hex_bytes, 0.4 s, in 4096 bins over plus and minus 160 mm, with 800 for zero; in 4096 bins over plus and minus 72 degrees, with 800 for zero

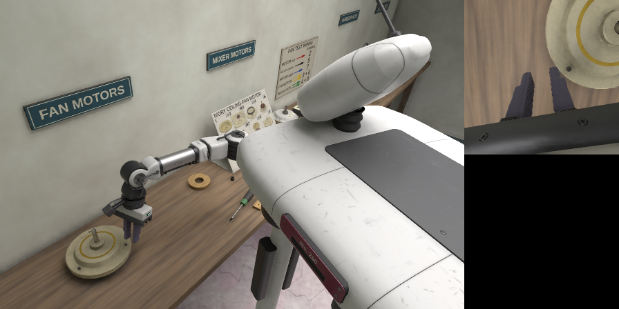R -283 793 659, -11 97 -22, -91 -1 42, 22. Base. Camera 919, 3 57 82, 100 -5 0

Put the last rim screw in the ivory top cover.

4165A66F47F3859839CD2800800800
